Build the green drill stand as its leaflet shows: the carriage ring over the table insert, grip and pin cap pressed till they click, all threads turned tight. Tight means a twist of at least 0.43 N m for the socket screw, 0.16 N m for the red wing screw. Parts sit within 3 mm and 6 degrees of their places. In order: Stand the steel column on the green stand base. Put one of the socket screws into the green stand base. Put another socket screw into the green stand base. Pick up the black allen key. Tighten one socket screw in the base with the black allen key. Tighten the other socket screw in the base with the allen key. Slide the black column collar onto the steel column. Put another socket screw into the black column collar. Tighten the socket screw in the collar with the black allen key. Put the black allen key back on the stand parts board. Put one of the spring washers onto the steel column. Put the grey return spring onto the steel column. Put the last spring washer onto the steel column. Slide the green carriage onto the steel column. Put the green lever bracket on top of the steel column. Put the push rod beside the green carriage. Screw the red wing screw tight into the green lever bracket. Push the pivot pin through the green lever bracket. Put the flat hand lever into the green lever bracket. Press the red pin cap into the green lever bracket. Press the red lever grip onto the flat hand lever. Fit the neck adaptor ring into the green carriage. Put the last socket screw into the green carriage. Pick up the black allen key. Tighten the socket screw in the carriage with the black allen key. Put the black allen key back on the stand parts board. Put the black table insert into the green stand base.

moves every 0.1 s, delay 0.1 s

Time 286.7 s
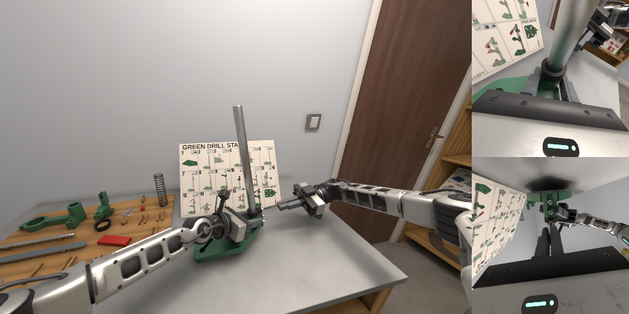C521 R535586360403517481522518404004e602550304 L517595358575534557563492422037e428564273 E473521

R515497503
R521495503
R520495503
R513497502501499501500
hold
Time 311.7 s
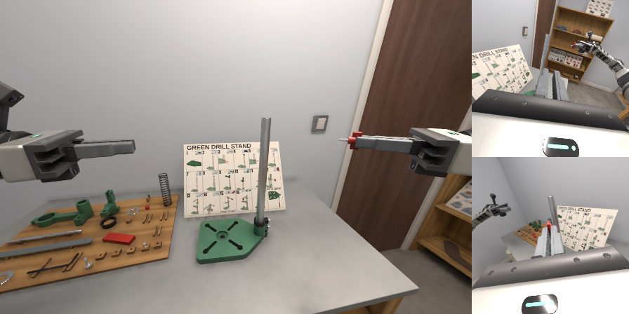C521 R558520327416504553553500585005e628542235 L453520320591504541541500409010e369537234 E495520

L499500500
R498500501 L498500499
hold
R500500500
hold
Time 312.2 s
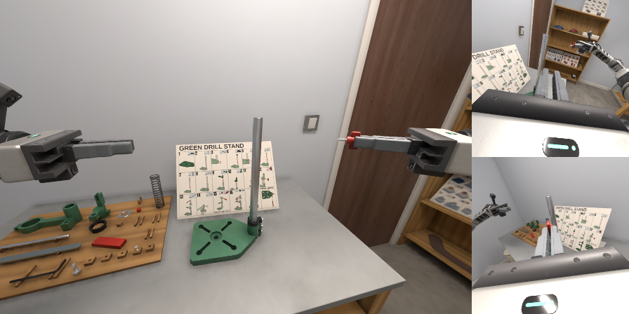C521 R558520327415504553553500585005e628542234 L453520320591504541541500409010e369537236 E495520

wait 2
E505500
E526500
E556500
E583500
E593500
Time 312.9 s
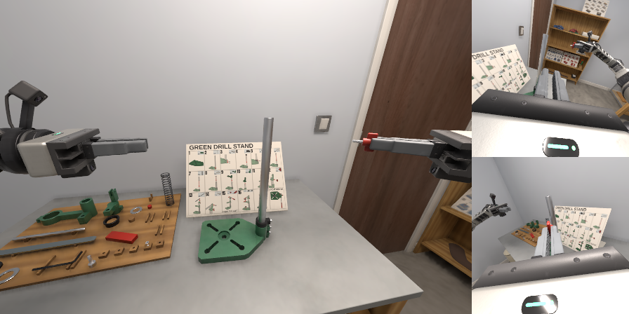C521 R567520321421504561561500579005e628542222 L461520323594504532533500405010e370537248 E501520

E581499
E551499
hold
hold
hold
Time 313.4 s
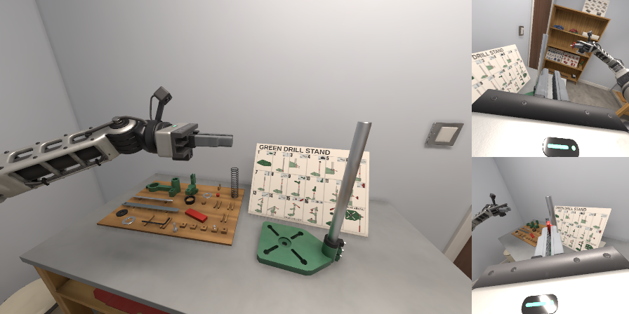C520 R596520290448504586586500552005e617542175 L499520330600504496496500400010e387537293 E522520

hold
hold
hold
L485511506499497503540
L470523511498493505540
L461529514497492506536
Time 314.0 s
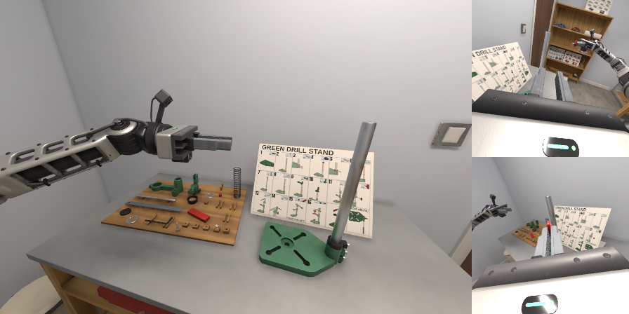C520 R596520289449504586586500551005e617542174 L493525333600508500500499400051e384538289 E522520

L459530515497492507500
L459531515497491508500
L458530515497491507500
L458530515497491507500
L458530515497491507500
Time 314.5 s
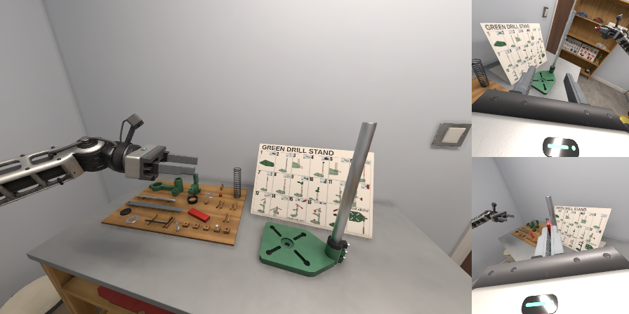C520 R596520289449504586586500551005e617542175 L473539340597519514515494401058e378540276 E522520

L457530514497491507500e494502479
L457530515498491507500e495503481
Re499502501 L457529515498491506500e497502484
L458529515497490506500e499499487
L457529515497490506500e498498489
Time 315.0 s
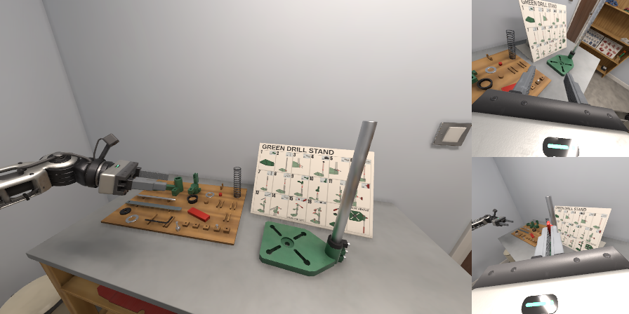C520 R596519289449504586586500551005e617542175 L449555348590531529533493406058e375540265 E522520

L457530514498490506500e498499492
L457531514498490506500e498500494
L457530515498490506500e499500497
L457530515497490506500
L457530515497490506500
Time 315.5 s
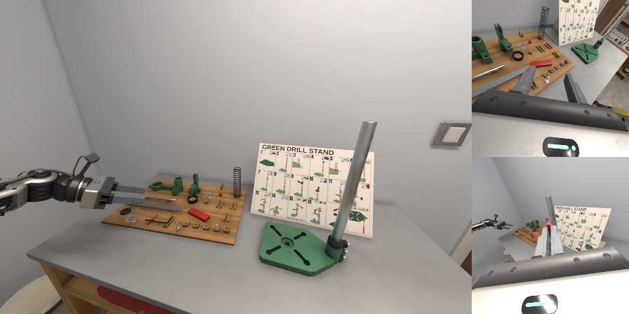C520 R596519289449504586586500551005e617542175 L426571356580542543550493414058e374540261 E522520

L458530515498489506500
L458531516498489506500
L459532516498489506500
L461532516498488507500
L468530516498488507500
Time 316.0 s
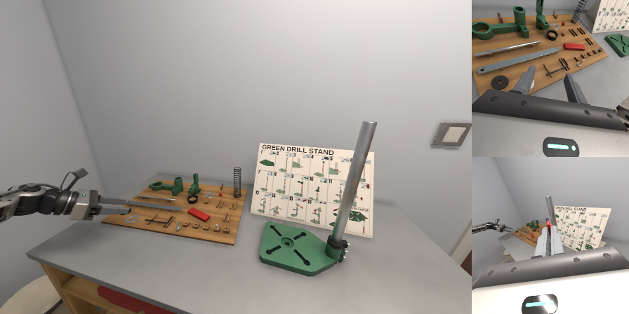C520 R596519289449504586586500551005e617542175 L404588365565552555567496426058e375540264 E522520

L477526514499489505500
L487517509499492503500
L495508504500496502500
L499503501
hold
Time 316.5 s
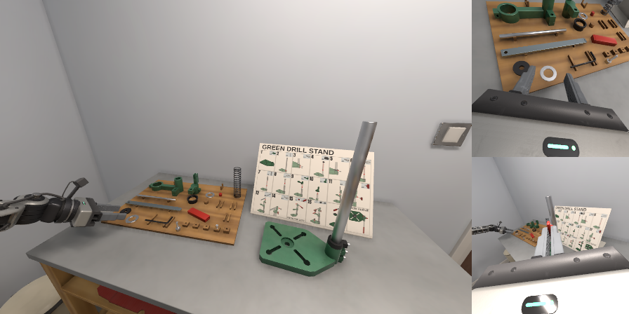C520 R596519289449504586586500551005e617542175 L395598370553557563577500436058e376540268 E522520

hold
hold
L504508505500499501500
L508517510
L509518511
L507515509
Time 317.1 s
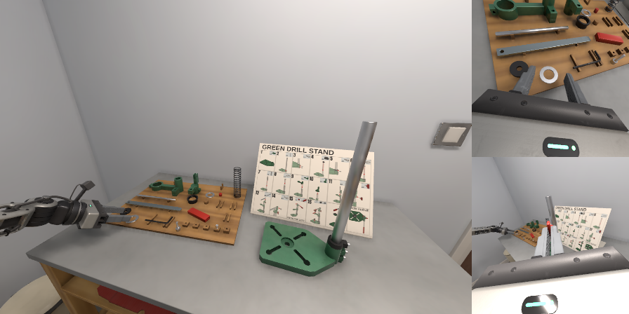C520 R596519289449504586586500551005e617542175 L398603373552558563577501436058e377541273 E522520

L506512507
L505510506
L502506503
hold
hold
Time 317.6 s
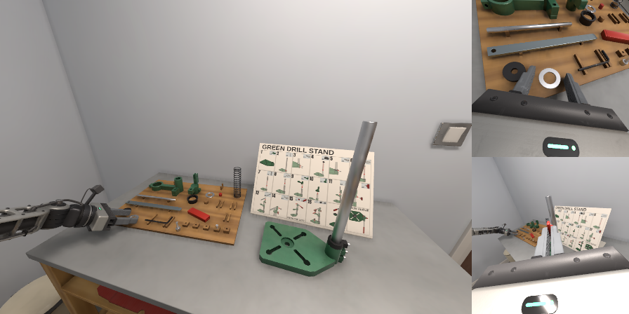C520 R596519289449504586586500551005e617542175 L400607375552557563577501436058e378542277 E522520

hold
L500501500500500501460
L500501500500500501460
L500501500499500500460
L500501500499500500490
L501495500500501500490
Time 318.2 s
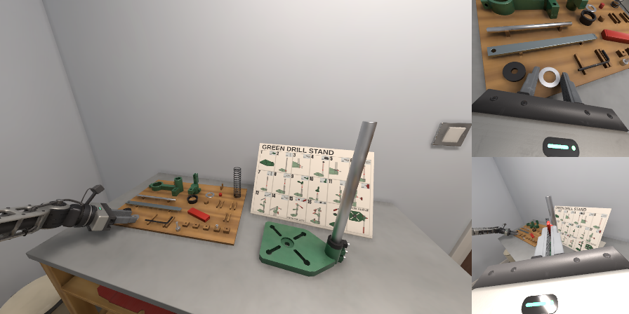C520 R596519289449504586586500551005e617542175 L400607375552558563577501436042e378542277 E522520

L503486499500503501490
L511477496498507502500
L522473491496512503500
L532471488496515504500
L538470486496515504500
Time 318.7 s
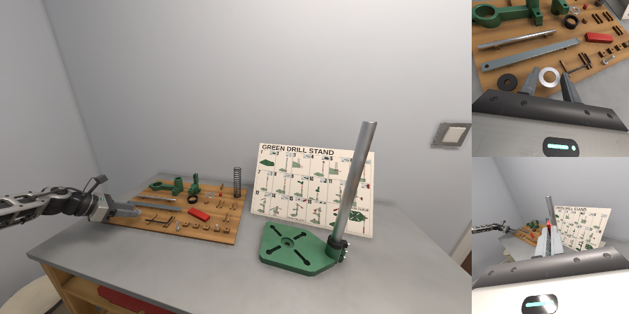C520 R596519289449504586586500551005e617542175 L406597373557562554568501427042e378541275 E522520

L541470485495515503500
L543470484495514503500
L544470485496513502500
L544470485497513501500
L544471486498512501500
